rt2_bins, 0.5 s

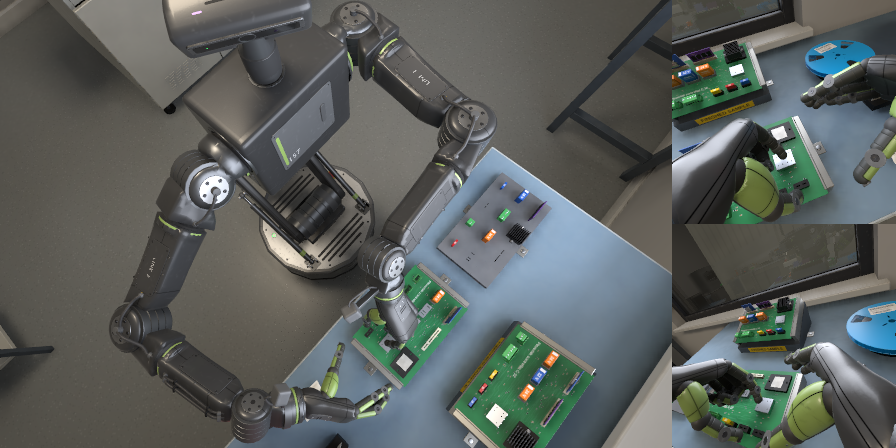R 498 -282 104, -2 85 -53, 100 3 1, 96, tips 15 -12 123, 21 106 124, 4 106 125, -13 107 122, -28 104 102. L 480 -210 70, -10 -40 -91, -99 0 10, 27, tips 15 -17 124, 15 -74 125, 7 -44 74, -10 -40 66, -21 -39 59. Base. Camera 433 -226 842, -23 17 -96, 74 67 -6

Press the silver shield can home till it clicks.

0 128 128 128 128 128 128 0 128 128 128 128 128 128 128 128 128 128 128 128 128 128 128 128 128 121 128 128 128 176 128 128 128 128 128 128 128 128 128 128 128 128 128 128 128 128 128 128
